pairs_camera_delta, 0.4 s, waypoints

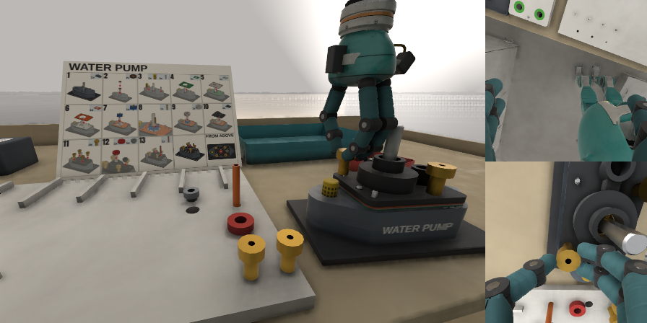R 154 -22 309, 0 95 31, 28 30 -91, 20, tips 0 -18 145, 12 20 146, -12 18 147. L -355 -193 -83, 0 95 31, 88 -15 46, 126, tips 0 75 145, 12 -74 147, -12 -74 147. Base. Head -29 18. Camera 189, 0 -95 -31

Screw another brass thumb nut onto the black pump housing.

R: position x=+1 y=+0 z=+0 rotation rx=-0.1 ry=+36.8 rz=+11.7 grip=-18 thumb thumb_x=+0 thumb_y=+9 thumb_z=-4 index index_x=+0 index_y=-9 index_z=-2 middle middle_x=+0 middle_y=-8 middle_z=-3 | L: position x=+0 y=+0 z=+0 | base forward=+0 left=+0 turn_left=+0.0 | head pan=+0.2 tilt=-0.1
